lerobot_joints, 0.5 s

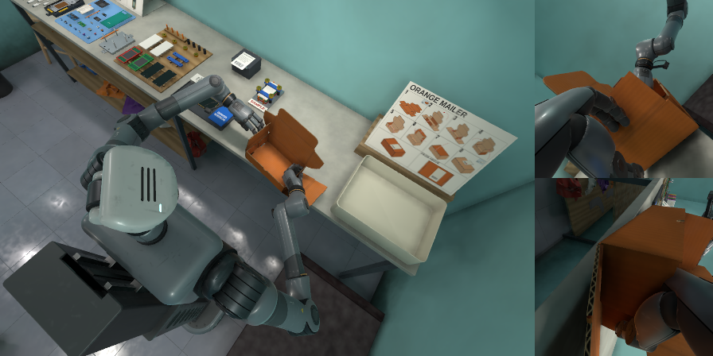R joints 6 45 -39 115 7 -25 -38, 583 -134 836, 87 -12 -48, 14 99 -1, 0, tips 14 40 122, 24 55 124, 6 55 124, -13 55 120. L joints 36 48 -24 86 117 -72 -79, 591 138 907, 14 -49 -86, 12 87 -48, 54, tips 16 -13 123, 27 -81 125, 6 -85 124, -16 -82 121. Torso joints 615. Base. Camera 55 -236 1775, 41 19 -89, 59 -80 10
{"right_j1.pos": 6.4, "right_j2.pos": 45.0, "right_j3.pos": -38.7, "right_j4.pos": 115.3, "right_j5.pos": 7.4, "right_j6.pos": -25.4, "right_j7.pos": -38.1, "right_grip.pos": 0, "right_thumb_x.pos": 14.1, "right_thumb_y.pos": 40.5, "right_thumb_z.pos": 122.1, "right_index_x.pos": 24.3, "right_index_y.pos": 55.3, "right_index_z.pos": 124.0, "right_middle_x.pos": 5.6, "right_middle_y.pos": 54.9, "right_middle_z.pos": 123.7, "right_ring_x.pos": -13.3, "right_ring_y.pos": 54.5, "right_ring_z.pos": 120.2, "left_j1.pos": 35.8, "left_j2.pos": 48.1, "left_j3.pos": -23.7, "left_j4.pos": 86.0, "left_j5.pos": 117.3, "left_j6.pos": -71.8, "left_j7.pos": -78.6, "left_grip.pos": 57, "left_thumb_x.pos": 16.4, "left_thumb_y.pos": -12.5, "left_thumb_z.pos": 123.4, "left_index_x.pos": 26.7, "left_index_y.pos": -81.4, "left_index_z.pos": 124.5, "left_middle_x.pos": 5.6, "left_middle_y.pos": -85.4, "left_middle_z.pos": 124.4, "left_ring_x.pos": -15.7, "left_ring_y.pos": -82.0, "left_ring_z.pos": 121.0, "t1.pos": 614.7, "forward.pos": 0.0, "left.pos": 0.0, "turn_left.pos": 0.0}

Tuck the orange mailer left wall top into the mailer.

{"right_j1.pos": 4.0, "right_j2.pos": 42.1, "right_j3.pos": -37.9, "right_j4.pos": 112.3, "right_j5.pos": 3.1, "right_j6.pos": -21.7, "right_j7.pos": -39.6, "right_grip.pos": 0, "right_thumb_x.pos": 18.8, "right_thumb_y.pos": 56.9, "right_thumb_z.pos": 115.7, "right_index_x.pos": 23.3, "right_index_y.pos": 45.4, "right_index_z.pos": 120.0, "right_middle_x.pos": 5.6, "right_middle_y.pos": 52.0, "right_middle_z.pos": 121.7, "right_ring_x.pos": -13.3, "right_ring_y.pos": 54.3, "right_ring_z.pos": 120.1, "left_j1.pos": 33.4, "left_j2.pos": 40.1, "left_j3.pos": -23.9, "left_j4.pos": 83.4, "left_j5.pos": 118.5, "left_j6.pos": -68.3, "left_j7.pos": -82.1, "left_grip.pos": 56, "left_thumb_x.pos": 16.4, "left_thumb_y.pos": -12.7, "left_thumb_z.pos": 123.4, "left_index_x.pos": 26.6, "left_index_y.pos": -80.7, "left_index_z.pos": 124.2, "left_middle_x.pos": 5.6, "left_middle_y.pos": -84.3, "left_middle_z.pos": 124.5, "left_ring_x.pos": -15.9, "left_ring_y.pos": -81.7, "left_ring_z.pos": 121.1, "t1.pos": 613.7, "forward.pos": 0.0, "left.pos": 0.0, "turn_left.pos": 0.1}
